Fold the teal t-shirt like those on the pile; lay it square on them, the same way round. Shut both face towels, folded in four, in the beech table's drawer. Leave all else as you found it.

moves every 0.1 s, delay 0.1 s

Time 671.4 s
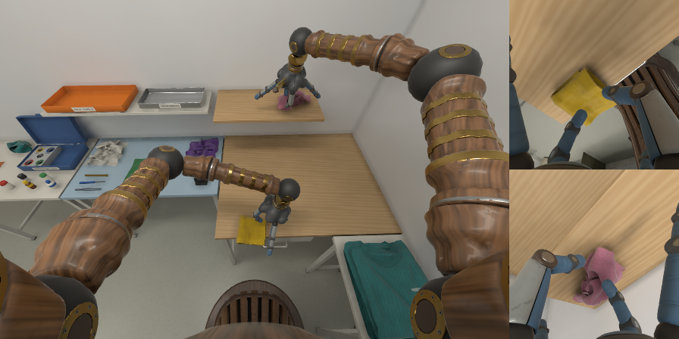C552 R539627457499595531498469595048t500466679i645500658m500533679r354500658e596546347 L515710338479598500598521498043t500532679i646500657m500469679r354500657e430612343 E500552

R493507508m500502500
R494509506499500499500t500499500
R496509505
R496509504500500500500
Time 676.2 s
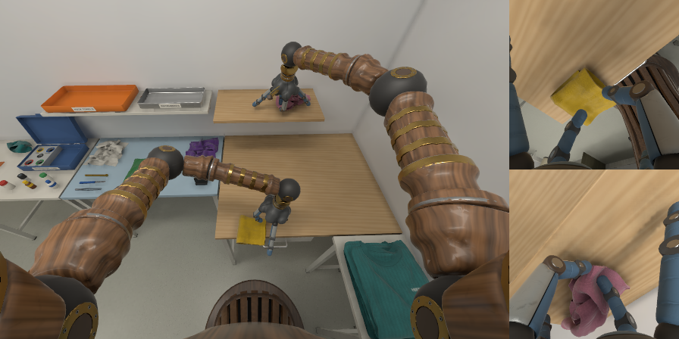C552 R535640465499596528498472596020t500481678i639500664m500520678r362500664e583558352 L515709338479598500598521498043t500532679i646500657m500469679r354500657e430612343 E500552

Rt500492501i505500496m500508500r494500495
Rt500491501i505500495m500509501r494500495
Rt500490502
Rt500490503
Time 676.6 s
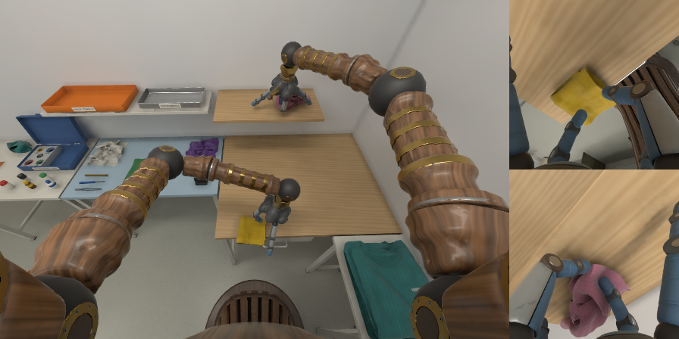C552 R535640465499596528498472596029t500478677i643500660m500526678r356500659e583558352 L515709338479598500598521498043t500532679i646500657m500469679r354500657e430612343 E500552

Rt500494503m500499500
Rt500500501i499500501m500494498r502500502
Rt500505498i495500505m500487494r507500506
Rt500509496i492500506m500483491
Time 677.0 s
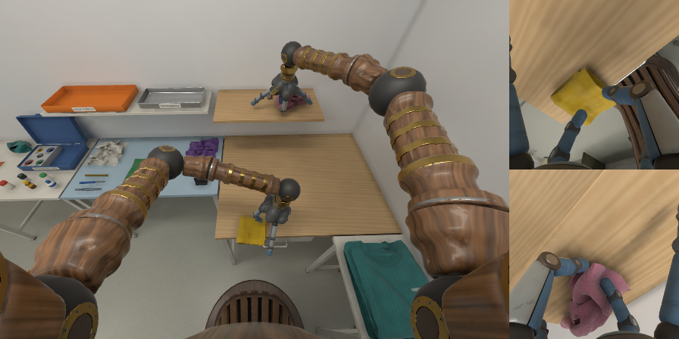C552 R535640465499596528498472596033t500475677i646500657m500527678r354500658e583558352 L515709338479598500598521498043t500532679i646500657m500469679r354500657e430612343 E500552

Rt500513494i492500506m500480489r508500506
Rt500511495i492500506r508500506
Ri492500506m500492496r508500506
R500499498t500502500i492500505m500497500r508500505
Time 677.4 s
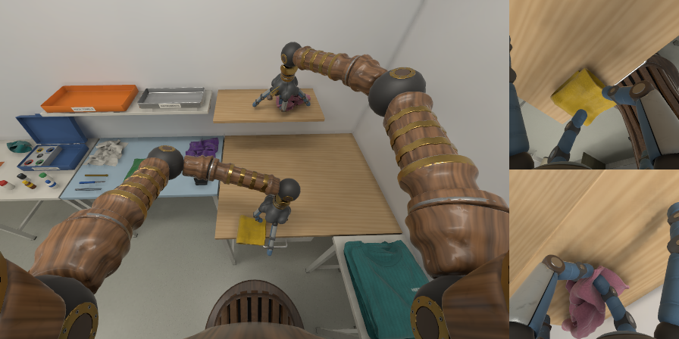C552 R535641465499596528498472596004t500486672i637500664m500510670r363500665e583559352 L515709338479598500598521498043t500532679i646500657m500469679r354500657e430612343 E500552

R500500499t500499501i492500505m500500501r508500505
R499501499t500498502i492500505m500503503r508500505
Rt500499502i492500505m500504504r508500505
Rt500498503i491500505m500506505r509500505
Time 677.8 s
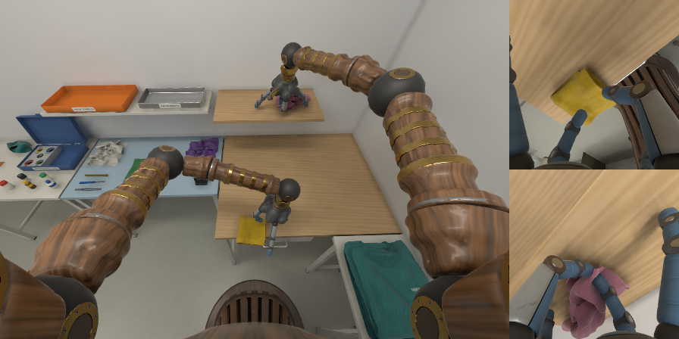C552 R535641465499596528498472596006t500484674i628500671m500510671r373500671e583559352 L515709338479598500598521498043t500532679i646500657m500469679r354500657e430612343 E500552

R499500498t500498502i495500503m500505504r504500502
Rt500497502i502500499m500504503r498500499
Ri508500495m500503502r492500495
Rt500496503i511500493m500503502r489500494
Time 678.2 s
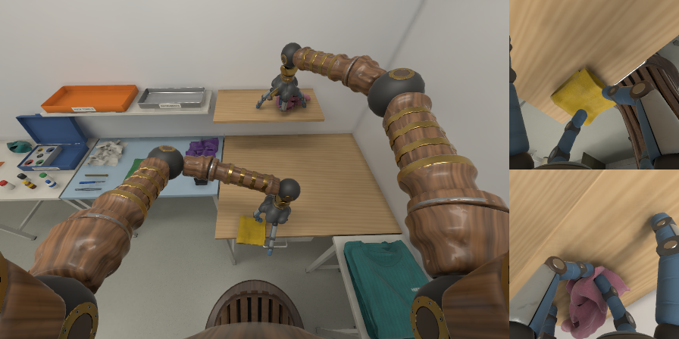C552 R535641465499596528498472596011t500485675i621500675m500515676r379500675e583559352 L515709338479598500598521498043t500532679i646500657m500469679r354500657e430612343 E500552

R499501499i510500494r490500494
Rt500494503i511500493m500504502r489500493
Rt500495503i512500491r488500490
R499501498i513500490r488500490
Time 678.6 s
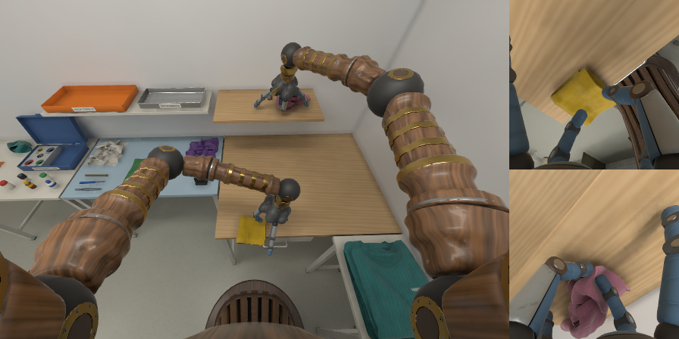C552 R535641465499596528498472596014t500485676i633500667m500518677r367500668e582559352 L515709338479598500598521498043t500532679i646500657m500469679r354500657e430612343 E500552

Rt500497502m500499500
Rt500502499i501500499m500491495r499500499
Rt500507496i494500505m500483491r506500505
Rt500508495i492500506m500483490r508500506
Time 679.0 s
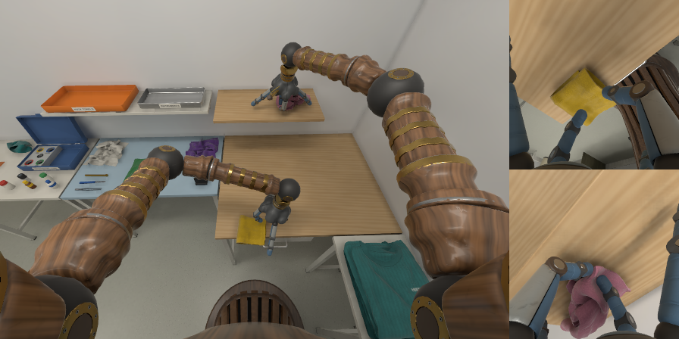C552 R535641465499596528498472596014t500485676i645500658m500518677r356500659e582559352 L515709338479598500598521498043t500532679i646500657m500469679r354500657e430612343 E500552

Rt500512493i492500506m500481488r508500506
Rt500515490i492500506m500477483r508500506
R499499498i492500505r508500505
R499500499i492500505r508500505
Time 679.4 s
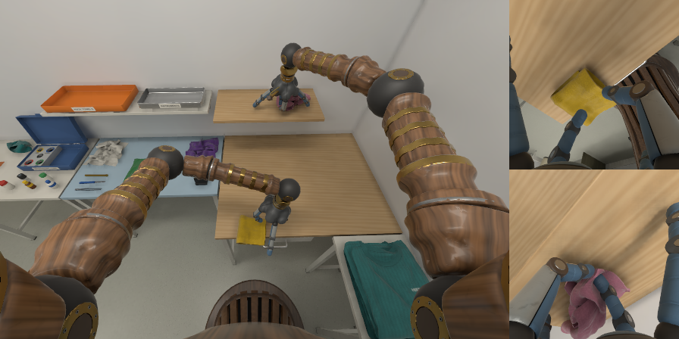C552 R535642465499596528498472596002t500488674i636500666m500510674r365500666e583559352 L515709338479598500598521498043t500532679i646500657m500469679r354500657e430612343 E500552

Rt500514491i492500505m500478484r508500505
Ri492500505r508500505
R499500498i492500505r508500504
Ri491500504r509500504
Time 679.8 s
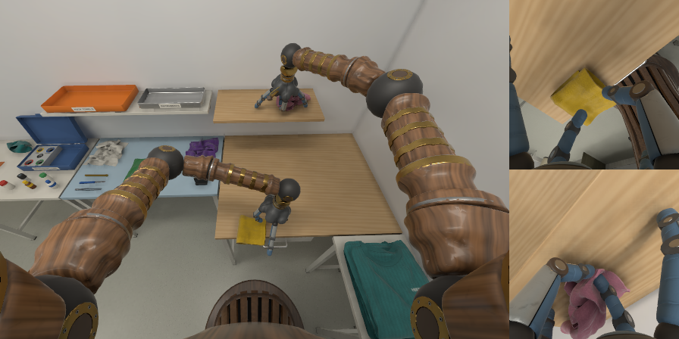C552 R535642465499596528498472596002t500489674i626500672m500510673r375500672e582560352 L515709338479598500598521498043t500532679i646500657m500469679r354500657e430612343 E500552

Rt500516489i493500503m500474481r507500504
Rt500517489i495500502m500473480
Ri497500501
hold
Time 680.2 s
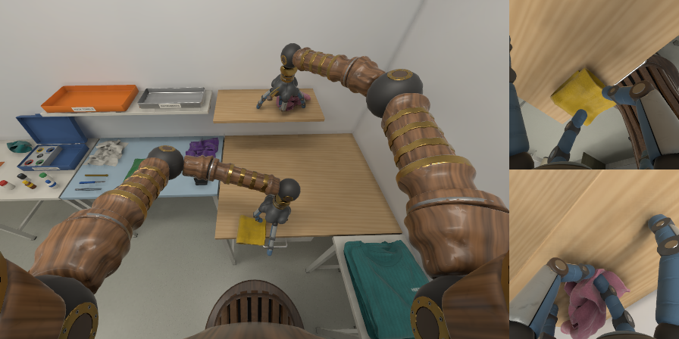C552 R535642465499596528498472596002t500489674i617500676m500510673r383500676e582560352 L515709338479598500598521498043t500532679i646500657m500469679r354500657e430612343 E500552

R499500499t500517488r501500500
hold
hold
hold
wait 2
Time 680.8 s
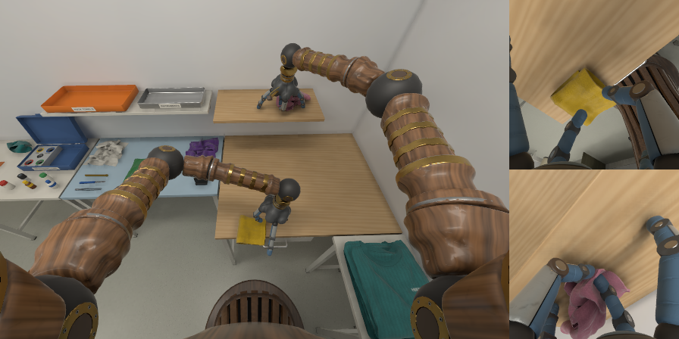C552 R535642466499596528498472596002t500489674i615500677m500510674r385500677e582560352 L515709338479598500598521498043t500532679i646500657m500469679r354500657e430612343 E500552

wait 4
R500492498 L494496500501498498500t500501500m500499500
R500485498500499500500 L489493502501495495500
R499480497501499500500m500473479 L487491503500494494500
R498480495 L486491502500495493500t500501500m500499500
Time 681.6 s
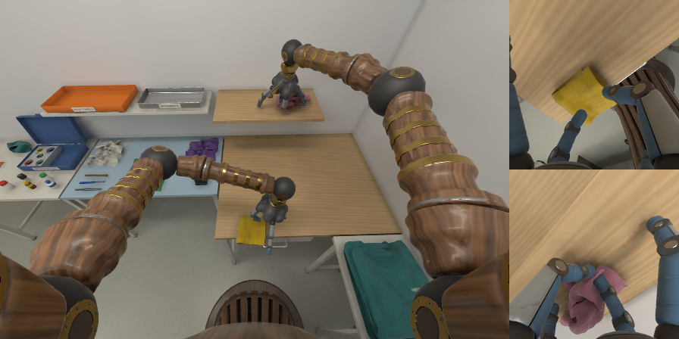C552 R535638465499596528497472596002t500489674i615500677m500510674r385500677e582558352 L513708338484599500599516503045t500532679i646500657m500468679r354500657e425612343 E500552

R499479495501499500500 L486491503500495493500
R500479495 L486491504500494493500t500501500m500499500
R500479495e496490500 L486491504500493493500m500499500
R499479494501499500500 L484490504500493493500t500501500m500498500
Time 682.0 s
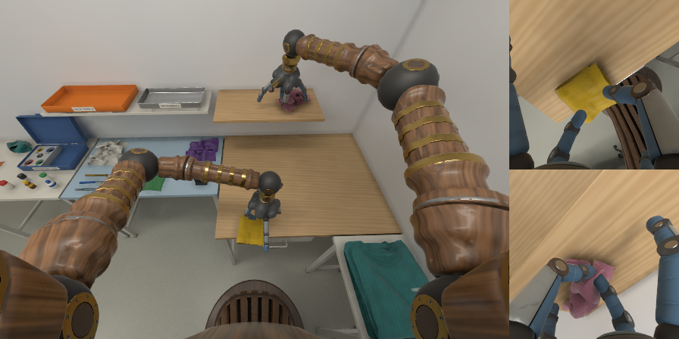C552 R535630464498596529496471596002t500489674i615500677m500510674r385500677e586554351 L507704340494600499599506511047t500533679i646500657m500467679r354500657e411611340 E500552

R499478493 L483490505501493492500t500501500
R500478492500499500500 L483490505501493492500
R500478493501498500500 L483490505499493492500e465505481
R500479492502496500500 L483489506498492491500
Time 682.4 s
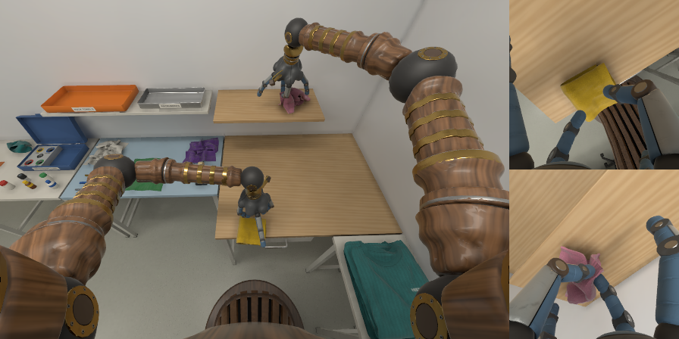C552 R535620462498595530494469595002t500489674i615500677m500510674r385500677e589548350 L501700343506600500597494522049t500534679i646500657m500465679r354500657e396612334 E500552

R500478490502495501500e508488496 L482489507498491491500
R500476489502495501500e510488494 L480489508498490490500
R500475487503494501500e512489494 L479489509497490490500
R499475485503493501500 L479488509496490490500
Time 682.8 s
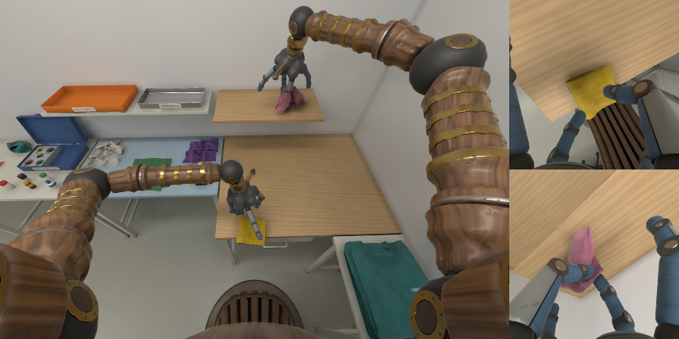C552 R535611458495594534487466593002t500489674i615500677m500510674r385500677e595541347 L493695347521598499591481536049t500534679i646500657m500465679r354500657e380614323 E500552

R499475484503494500500 L479488509496489489500
R499477483503494501500 L479489510497489489500
R498479482503493501500 L479489510497489489500
R499481482503493501500 L481489510497489489500
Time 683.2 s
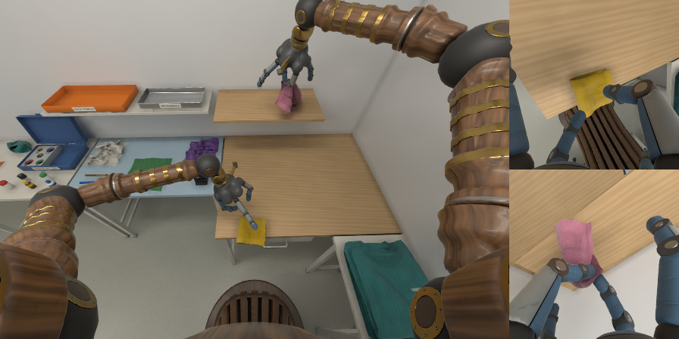C552 R534601452491592538479461590002t500489674i615500677m499510674r385500677e604535342 L484690351537593498580469551049t500534679i646500657m500465679r354500657e366616309 E500552

R499486481503493501500e515494491 L482490511497489489500
R499491480502493501500e514495491 L484491511496489489500
R499495479502493501500 L485491511495490490500
R499498479503492502500 L487492511493491490500
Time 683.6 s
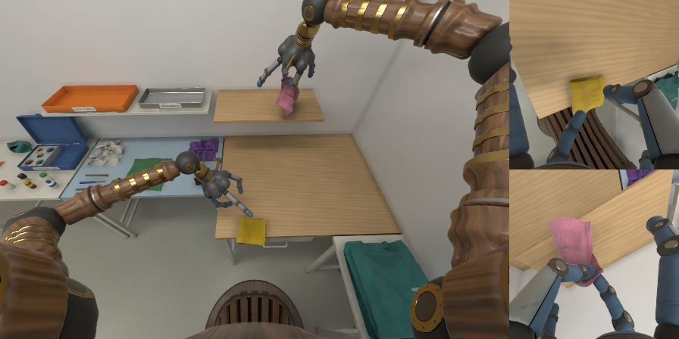C552 R533595444486590541470457585002t500489674i615500677m499510674r385500677e612531337 L477685357552585501564460566049t500534679i646500657m500465679r354500657e358619295 E500552

R499500478503491502500 L488493512492491489500
R499501476502491502500 L488493513492491489500
R498502474502491502500e518506490 L488492513492492490500
R497502473502491502500e518505489 L488493512492492490500
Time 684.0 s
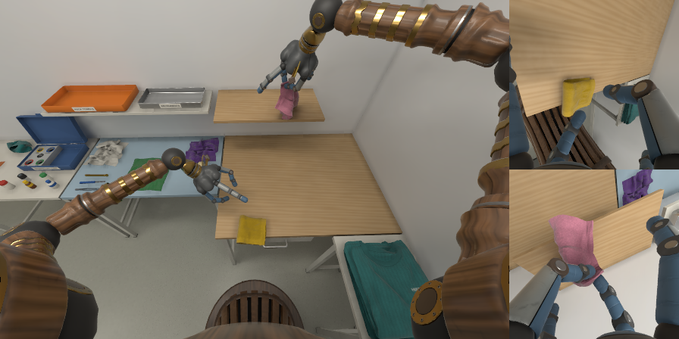C552 R532596434478588543460452578002t500489674i615500677m499510674r385500677e621532332 L472682363565576499547460578049t500534679i646500657m500465679r354500657e355623286 E500552

R497502473502491502500e517505489 L489494512492491489500
R498502473502491502500 L490494512491491489500
R498503474502491502500 L491494512492492490500
R498504474502491502500 L493495511492492491500
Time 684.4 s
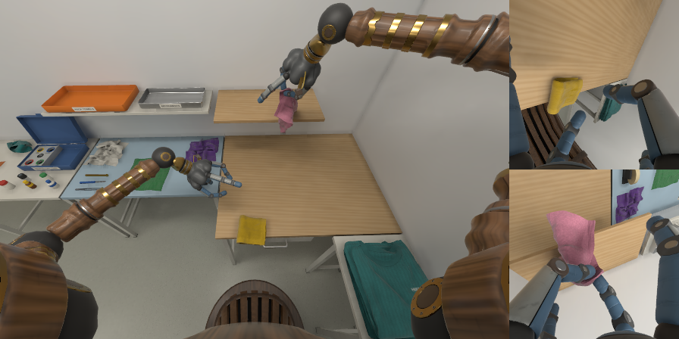C552 R530597423470585542451448570002t500489674i615500677m498510674r385500677e630533326 L467679369577564499530465589049t500534679i646500657m500465679r354500657e357628281 E500552

R499503475502491502500e514511491 L495496511492492491500
R499503476502491501500e514509490 L497496510493493490500
R499504477502491501500e513511491 L498497509493494491500
R500505477501492502500e512513492 L499497508493494492500
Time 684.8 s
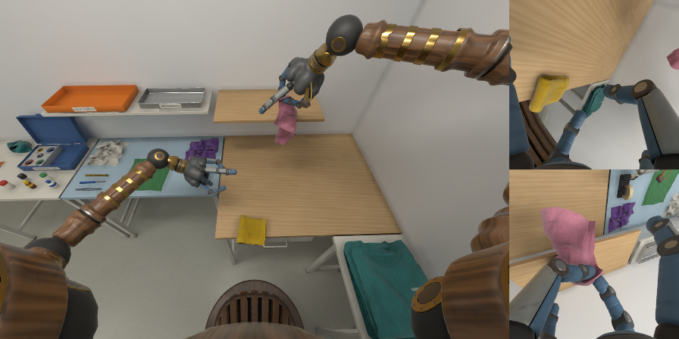C552 R529599413463583541443445561001t500489674i615500677m498510674r385500677e637537320 L465676374586552501515472595049t500534679i646500657m500465679r354500657e360633279 E500552

R500506479500492502500e512514492 L500497508493495493500
R500507480501491502500e511516493 L500497507493497493500
R500509480501492502500e510515493 L501498507493497493500
R501510481501492502500 L500498507493497493500
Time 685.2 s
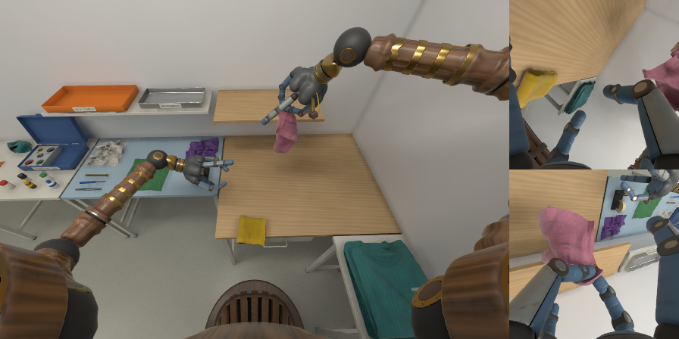C552 R528602404456581537438442552001t500489674i615500677m498510674r385500677e643542316 L465675378591542501507482598049t500534679i646500657m500465679r354500657e363637279 E500552

R500511482501492501500 L500498506493497494500
R500510482501493501500 L501498505494497494500
R500511483500493501500 L502498505494497494500
R500511484500493501500 L501498505494497495500
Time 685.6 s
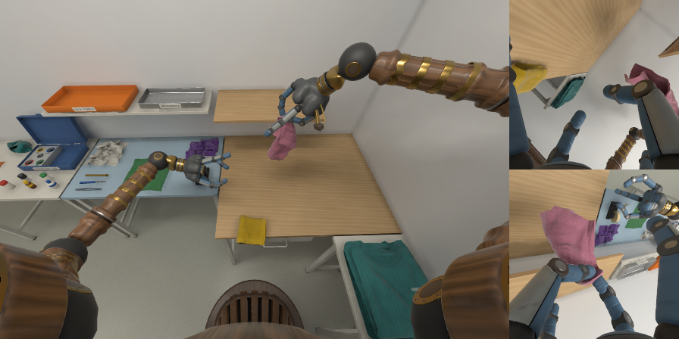C552 R528607396450580533433440544001t500489674i615500677m498510674r385500677e648548312 L465674381594533501501492600049t500534679i646500657m500465679r354500657e366640280 E500552

R500511485501494502500 L501498504495498495500
R500509486501495501500e504511496 L502499504496498495500
R501505491500497500500e501505499
Re500503501 L500500499499499499500
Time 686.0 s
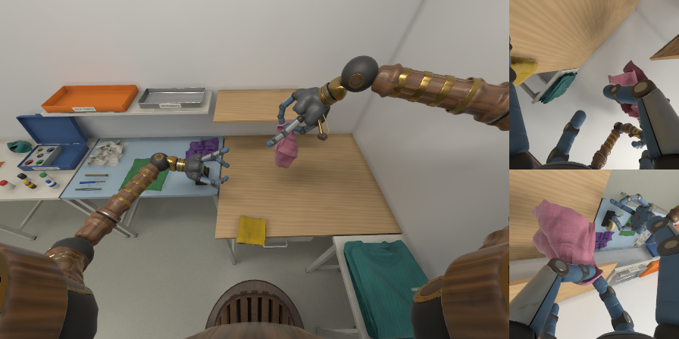C552 R528611390446579530431439538001t500489674i615500677m497510674r385500677e651554309 L466674383596526502498500600049t500534679i646500657m500465679r354500657e369641282 E500552

hold
hold
hold
hold
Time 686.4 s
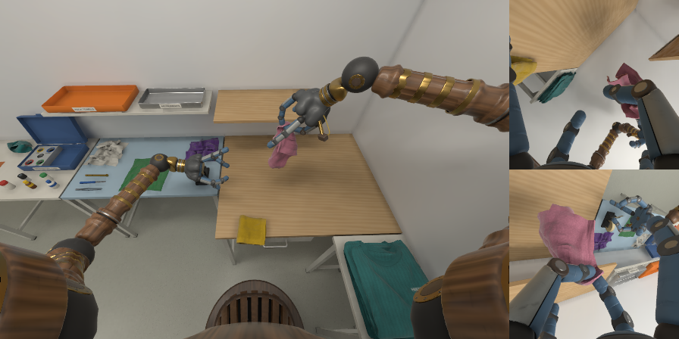C552 R528612390446579529430439538001t500489674i615500677m497510674r385500677e651555309 L466674383597526503497501600049t500534679i646500657m500465679r354500657e369642281 E500552

L501498499
R501500499 L501498498
L501499498
hold
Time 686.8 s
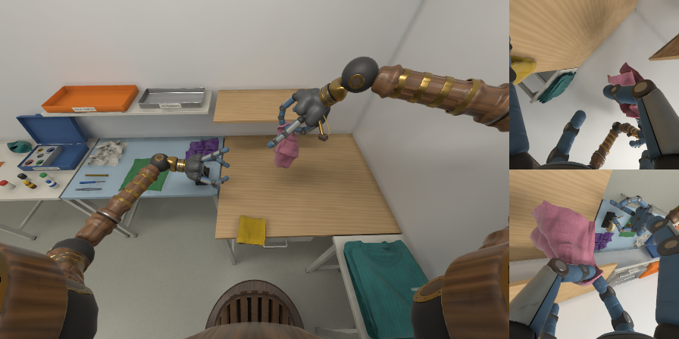C552 R528612390446579529430439538001t500489674i615500677m497510674r385500677e651555309 L466674383597526503497500600049t500534679i646500657m500465679r354500657e369642281 E500552

hold
hold
hold
hold
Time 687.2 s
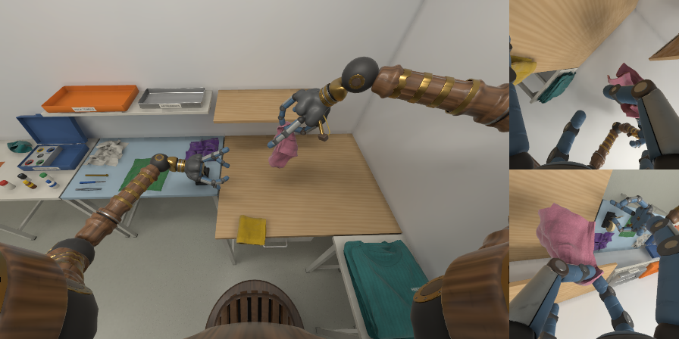C552 R528612390446579529430439538001t500489674i615500677m497510674r385500677e651555309 L466674383597526503497500600049t500534679i646500657m500465679r354500657e369642281 E500552

hold
hold
hold
hold
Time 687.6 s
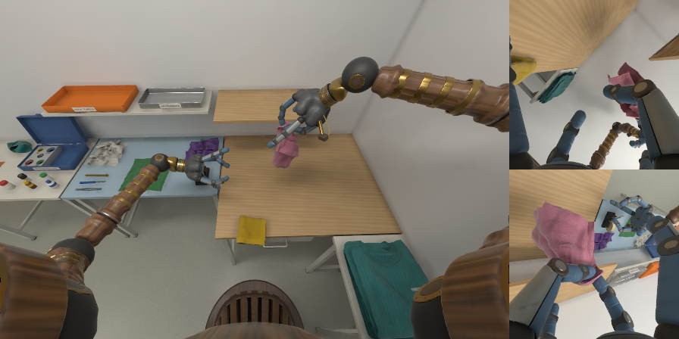C552 R528612390446579529430439538001t500489674i615500677m497510674r385500677e651555309 L466674383597526503497500600049t500534679i646500657m500465679r354500657e369642281 E500552

hold
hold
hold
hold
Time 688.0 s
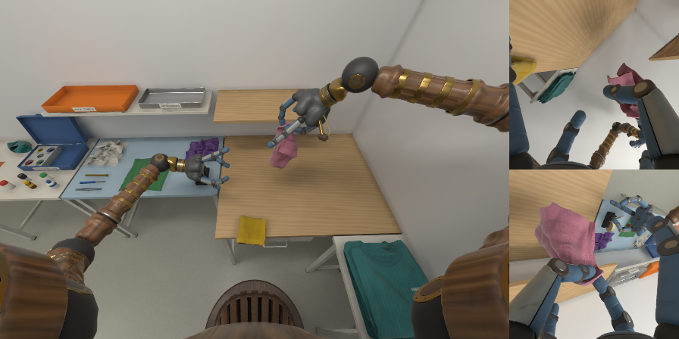C552 R528612390446579529430439538001t500489674i615500677m497510674r385500677e651555309 L466674383597526503497500600049t500534679i646500657m500465679r354500657e369642281 E500552

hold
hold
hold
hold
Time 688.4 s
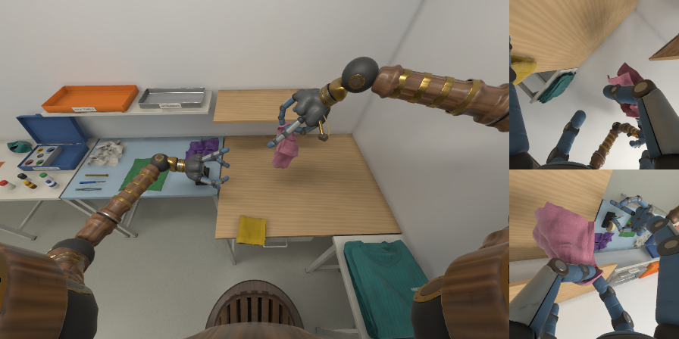C552 R528612390446579529430439538001t500489674i615500677m497510674r385500677e651555309 L466674383597526503497500600049t500534679i646500657m500465679r354500657e369642281 E500552

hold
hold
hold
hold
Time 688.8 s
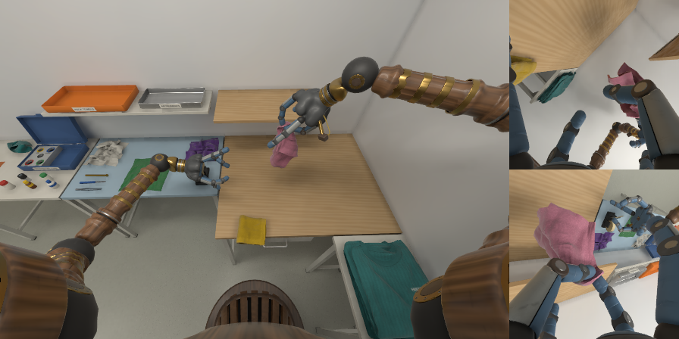C552 R528612390446579529430439538001t500489674i615500677m497510674r385500677e651555309 L466674383597526503497500600049t500534679i646500657m500465679r354500657e369642281 E500552

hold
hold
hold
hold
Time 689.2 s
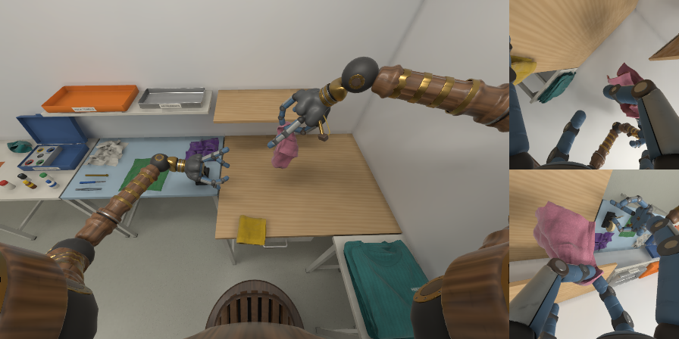C552 R528612390446579529430439538001t500489674i615500677m497510674r385500677e651555309 L466674383597526503497500600049t500534679i646500657m500465679r354500657e369642281 E500552

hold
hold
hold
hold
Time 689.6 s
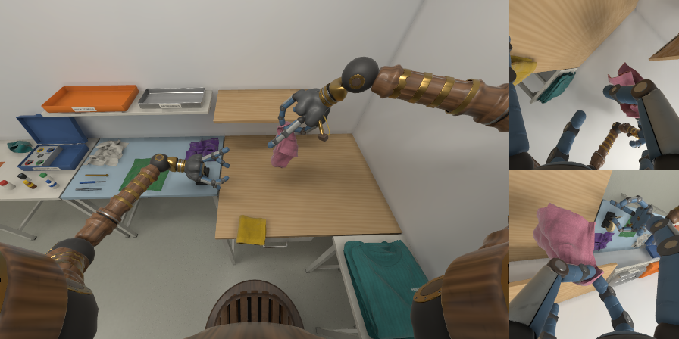C552 R528612390446579529430439538001t500489674i615500677m497510674r385500677e651555309 L466674383597526503497500600049t500534679i646500657m500465679r354500657e369642281 E500552

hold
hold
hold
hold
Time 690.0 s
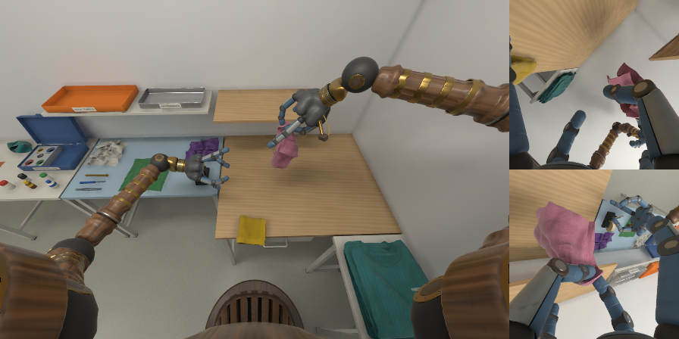C552 R528612390446579529430439538001t500489674i615500677m497510674r385500677e651555309 L466674383597526503497500600049t500534679i646500657m500465679r354500657e369642281 E500552

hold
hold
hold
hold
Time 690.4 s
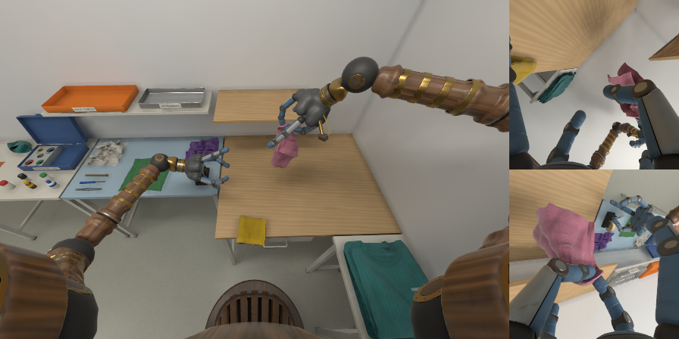C552 R528612390446579529430439538001t500489674i615500677m497510674r385500677e651555309 L466674383597526503497500600049t500534679i646500657m500465679r354500657e369642281 E500552

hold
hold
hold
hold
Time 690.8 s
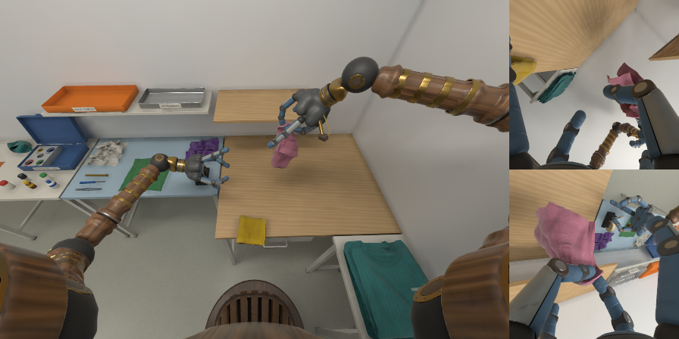C552 R528612390446579529430439538001t500489674i615500677m497510674r385500677e651555309 L466674383597526503497500600049t500534679i646500657m500465679r354500657e369642281 E500552

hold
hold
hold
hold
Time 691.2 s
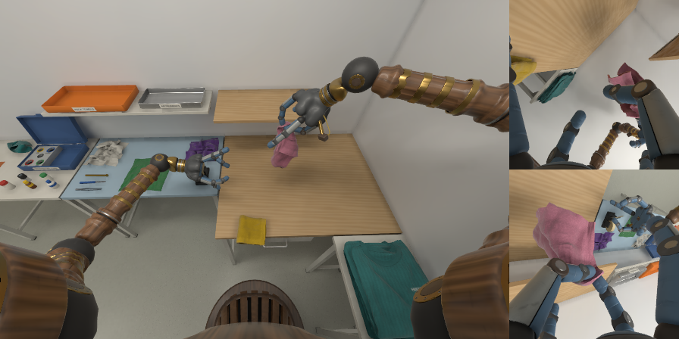C552 R528612390446579529430439538001t500489674i615500677m497510674r385500677e651555309 L466674383597526503497500600049t500534679i646500657m500465679r354500657e369642281 E500552

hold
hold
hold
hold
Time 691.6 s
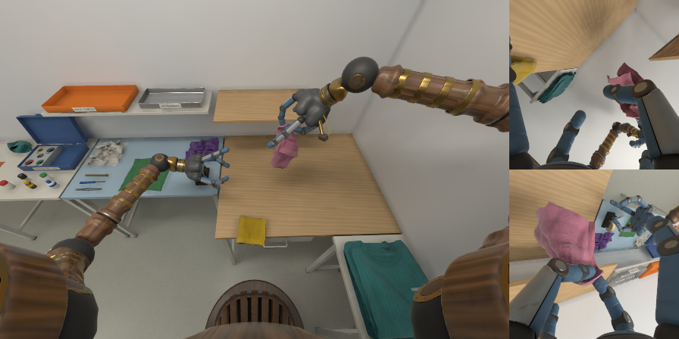C552 R528612390446579529430439538001t500489674i615500677m497510674r385500677e651555309 L466674383597526503497500600049t500534679i646500657m500465679r354500657e369642281 E500552

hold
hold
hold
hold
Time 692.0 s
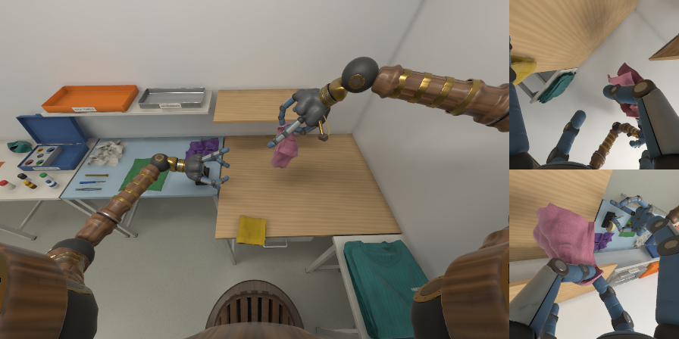C552 R528612390446579529430439538001t500489674i615500677m497510674r385500677e651555309 L466674383597526503497500600049t500534679i646500657m500465679r354500657e369642281 E500552

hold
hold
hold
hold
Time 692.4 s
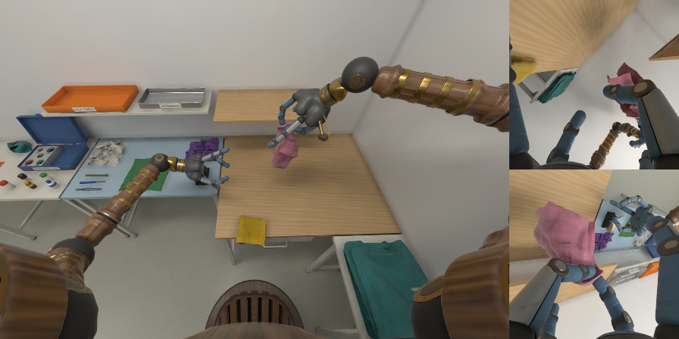C552 R528612390446579529430439538001t500489674i615500677m497510674r385500677e651555309 L466674383597526503497500600049t500534679i646500657m500465679r354500657e369642281 E500552

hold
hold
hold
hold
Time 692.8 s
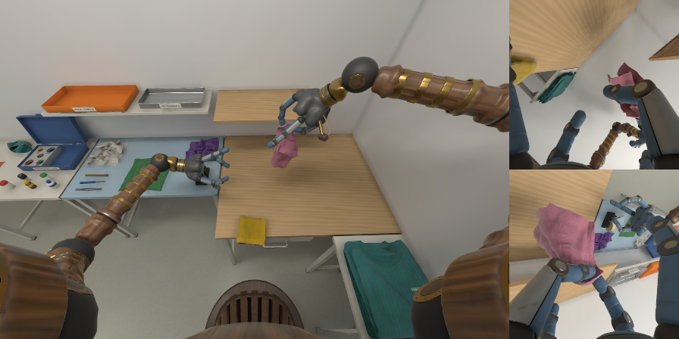C552 R528612390446579529430439538001t500489674i615500677m497510674r385500677e651555309 L466674383597526503497500600049t500534679i646500657m500465679r354500657e369642281 E500552

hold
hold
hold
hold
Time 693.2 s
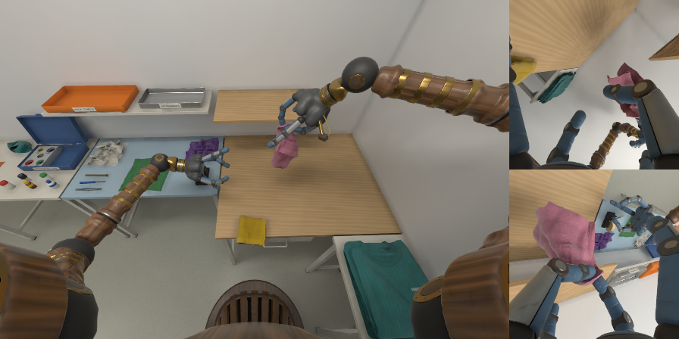C552 R528612390446579529430439538001t500489674i615500677m497510674r385500677e651555309 L466674383597526503497500600049t500534679i646500657m500465679r354500657e369642281 E500552

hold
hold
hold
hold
